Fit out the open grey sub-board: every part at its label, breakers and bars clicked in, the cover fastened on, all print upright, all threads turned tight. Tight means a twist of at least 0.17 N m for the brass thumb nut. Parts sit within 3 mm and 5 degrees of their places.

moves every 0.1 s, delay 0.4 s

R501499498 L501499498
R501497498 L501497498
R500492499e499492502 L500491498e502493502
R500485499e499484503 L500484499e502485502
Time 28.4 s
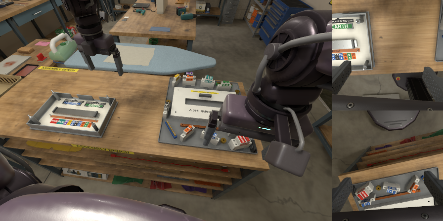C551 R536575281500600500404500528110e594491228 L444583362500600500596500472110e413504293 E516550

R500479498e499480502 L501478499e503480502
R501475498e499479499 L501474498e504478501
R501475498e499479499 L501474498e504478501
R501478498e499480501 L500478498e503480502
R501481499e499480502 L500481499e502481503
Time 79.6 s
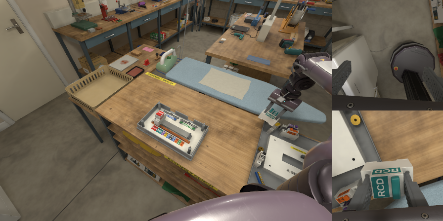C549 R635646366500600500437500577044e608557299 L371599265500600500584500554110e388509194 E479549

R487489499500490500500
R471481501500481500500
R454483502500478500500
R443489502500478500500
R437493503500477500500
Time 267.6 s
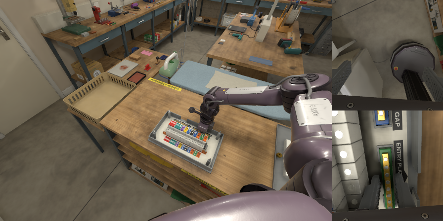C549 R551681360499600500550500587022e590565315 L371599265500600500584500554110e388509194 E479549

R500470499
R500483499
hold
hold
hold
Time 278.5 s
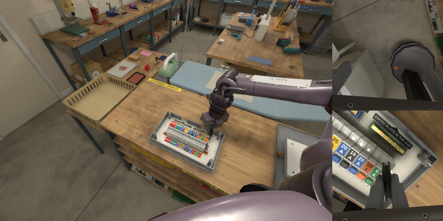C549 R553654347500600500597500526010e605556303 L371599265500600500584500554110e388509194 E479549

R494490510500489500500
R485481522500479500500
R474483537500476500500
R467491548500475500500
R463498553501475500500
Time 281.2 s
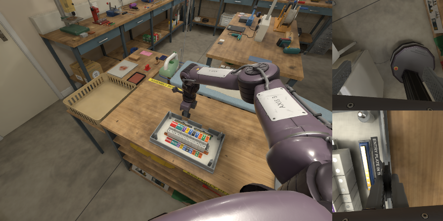C549 R530667383500600500549500587010e564564325 L372599265500600500584500554110e389509193 E479549

hold
R501499499
hold
R501499499500500501500
R501502499
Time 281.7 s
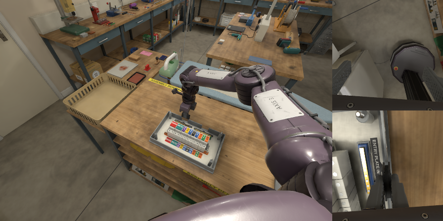C549 R530670383500600500549500587010e562565325 L372600265500600500584500554110e389509193 E479549

R501505499
R500504499
R500501499
R499501499
R499500500
R499500500
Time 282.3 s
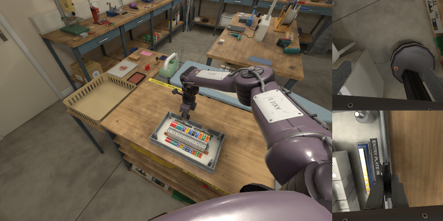C549 R530671384499600500549500587010e562566325 L372599265500600500584500554110e389509194 E479549

R500501499
R500501499501500501500
R501502499
hold
hold
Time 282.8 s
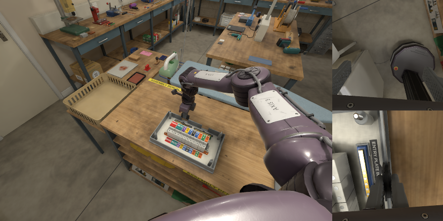C549 R529672384500600499549501587010e560567325 L372599265500600500584500554110e388509194 E479549

R501499498
hold
hold
R501505499
R501511499
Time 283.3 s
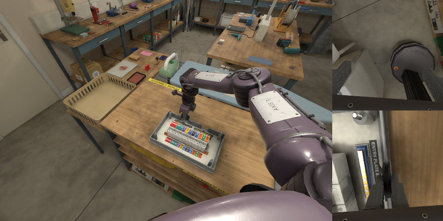C549 R529673384499600500549500587010e561567325 L372599265500600500584500554110e389509194 E479549

R501513498
R501512498
R501510499
R501507499
R501503498
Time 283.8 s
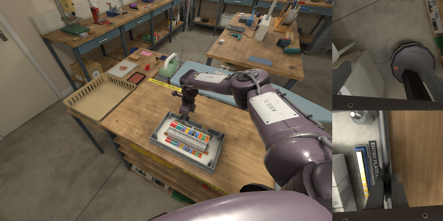C549 R529675384499600500549500587010e560569325 L372599265500600500584500554110e389509194 E479549

hold
hold
hold
R501501498500500500511
hold
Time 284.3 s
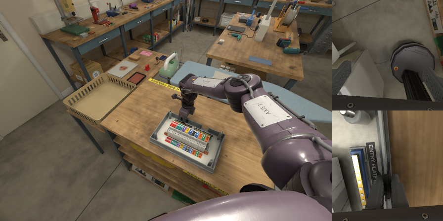C549 R529680384499600500549500587010e557572325 L372600265500600500584500554110e389509194 E479549

hold
hold
hold
hold
hold
hold
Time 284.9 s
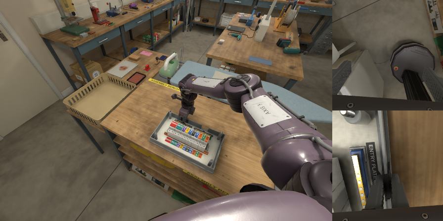C549 R529680384500600500549500587017e557572325 L372600265500600500584500554110e389509194 E479549

hold
R501487499
R501473499
R502463499
R502459498
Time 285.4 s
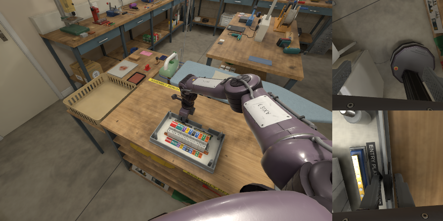C549 R529680384499600500549500587021e557572325 L372599265500600500584500554110e389509194 E479549

R501462498
R501471498
R501484498
hold
hold
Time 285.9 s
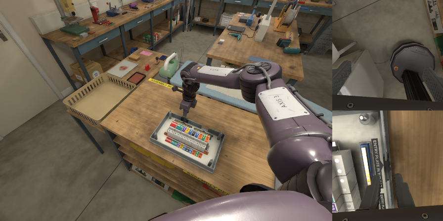C549 R529664384499600501549500587021e564563325 L372599265500600500584500554110e389509193 E479549

hold
hold
B498495494
B493487482
B488477469
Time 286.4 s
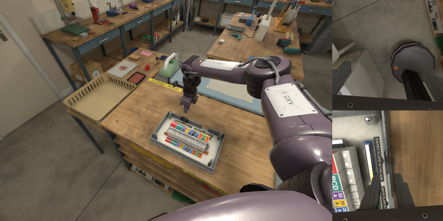C549 R530658384499600500549500587021e567559325 L372600265500600500584500554110e389509193 E479549

B484468458
B480461448
B475455440
B472451433
B471448429
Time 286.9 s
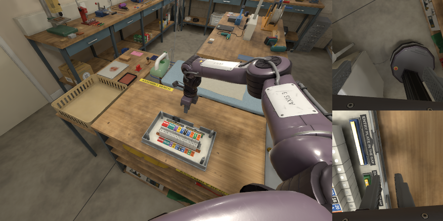C549 R532658384500600500549500587021e566559326 L373600265501600500584499554110e390509192 E479549

B470446426
B469445425
B469447427
B471450431
B474454436
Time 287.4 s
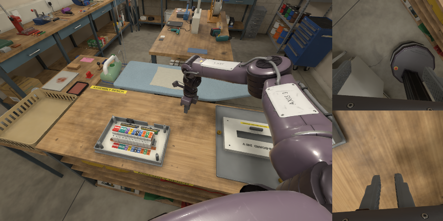C549 R530658383500600500549500587021e561559326 L372599264500600500584500554110e386509189 E479549

B478460444
B482466454
B487474465
B492483477
B496492489
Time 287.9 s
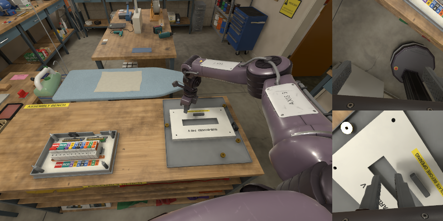C549 R529658383499600500549500587021e560559326 L371599264500600500584500554110e385509190 E479549

hold
hold
hold
hold
hold
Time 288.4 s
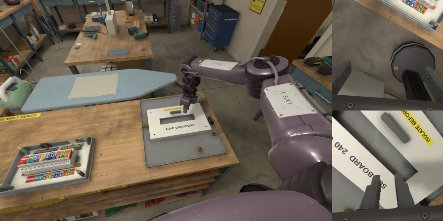C549 R528658384499600500549500587021e564559325 L371599265500600500584500554110e387509194 E479549

hold
hold
hold
hold
R512489497500508500515
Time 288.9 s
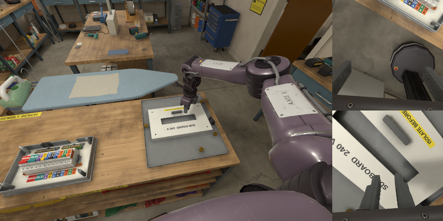C549 R530658384499600500549500587021e567559325 L372599265500600500584500554110e389509193 E479549

R528481496500516500500
R545484494500519500500
R559493492500519500500
R564501493500519501500
R560510493500518500500
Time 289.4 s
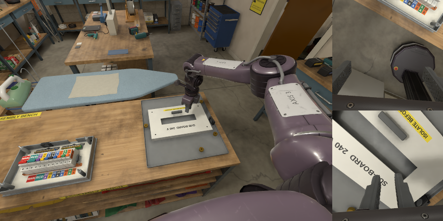C549 R534655383500600500556500583021e570558324 L372600265500600500584500554110e389509193 E479549

R546520494500518500500
R530527496500519500500
R516525498500519500500
R506518498500517500500
R501509498500510500500
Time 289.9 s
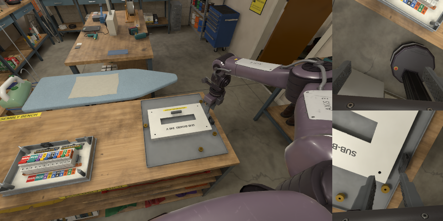C549 R565657380499600501584500555036e590558316 L371599265500600500584500554110e388509194 E479549

hold
hold
hold
hold
hold
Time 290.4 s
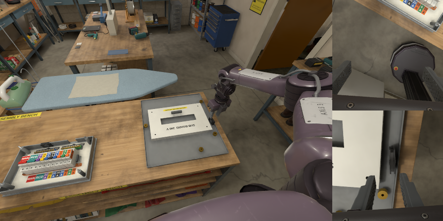C549 R570666379499600500594501533036e591563315 L371599265500600500584500554110e388509194 E479549

R499499499
R499499499
R499499499
hold
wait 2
R507512501500502499486
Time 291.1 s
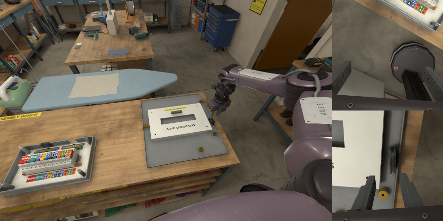C549 R570665379499600500594501533036e590563315 L371599265500600500584500554110e388509194 E479549

R512526502
R508531501500501499500
R503528500500501500500
R500521499
R500513499
R500506499
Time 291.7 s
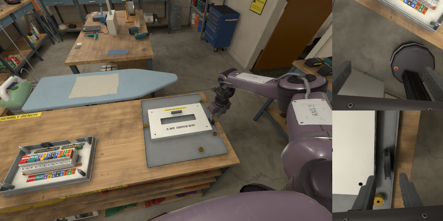C549 R572673380500600500595500532028e588566316 L371599265500600500584500554110e388509194 E479549

R500501498
hold
R500499499500500500478
R500499499
hold
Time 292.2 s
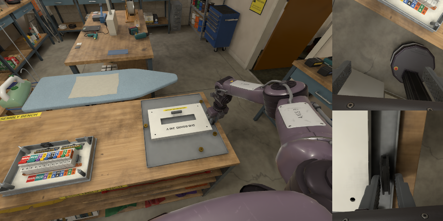C549 R573682380500600500595500531022e582572318 L371599265500600500584500554110e388509194 E479549

hold
hold
hold
hold
hold
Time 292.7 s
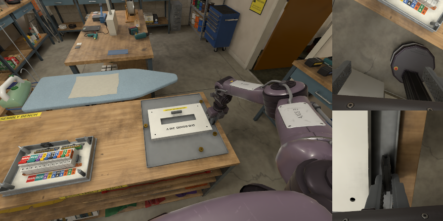C549 R573682380500600500595500531011e582572318 L371599265500600500584500554110e388509194 E479549

R500483498
R500466498
R500454499
R500449498
R500453498
R500464499e504484498
R500481499e499489501
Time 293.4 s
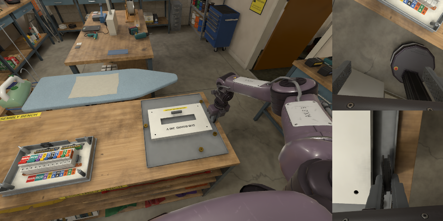C549 R573675380500600500595500531010e586568316 L371599265500600500584500554110e388509193 E479549

R500494499
hold
hold
hold
hold
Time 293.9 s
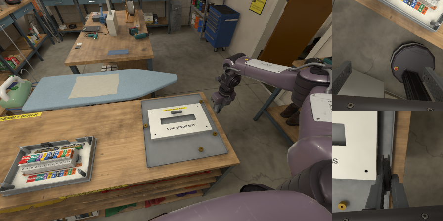C549 R573654381500600500595500531010e593558314 L371599265500600500584500554110e388509194 E479549

R500499498
R500499498
hold
hold
B501502503
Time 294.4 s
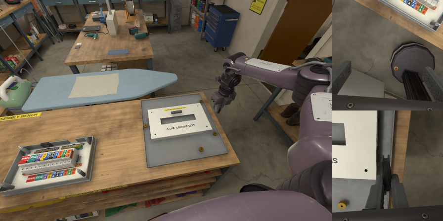C549 R573654380500600500595500531010e593557314 L371599265500600500584500554110e388509194 E479549

B504508511
B507516524
B511525537
B514533548
B516540557
B517545564
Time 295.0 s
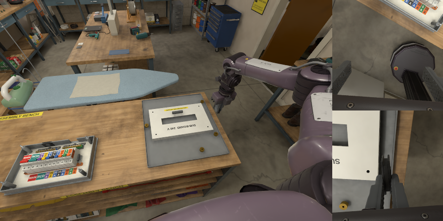C549 R572654380500600500595500531010e591557314 L371599265500600500584500554110e387509194 E479549

B519548569
B520550573
R502499497 B519551575
B519551574
B519549570
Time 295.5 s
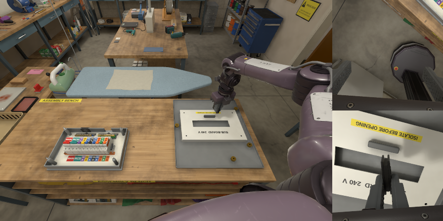C549 R572654380500600499595500531010e592557313 L371600265500600500584500554110e388509193 E479549

B518545565
B516539558
B513533549
B510526538
B507518526
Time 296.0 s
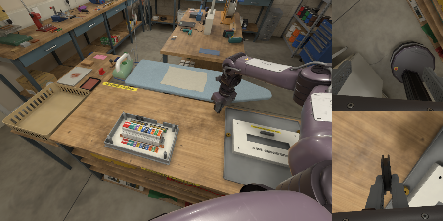C549 R573654380500600500595500531010e593557313 L372599265500600500584500554110e389509193 E479549

B504509514
hold
hold
hold
hold
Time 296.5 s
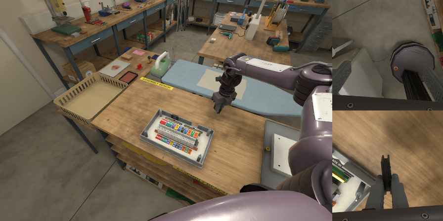C549 R574653380501600500595499531010e595557314 L372600265501600500584499554110e390509193 E479549

hold
hold
hold
hold
hold
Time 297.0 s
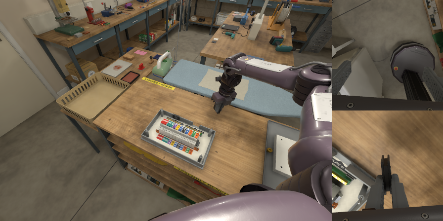C549 R572654380500600500595500531010e592557314 L371599265500600500584500554110e387509193 E479549

R491491495500486500500
R477483490500472500500
R461486485500468500500
R452496481500468500500
R457509483500468500500
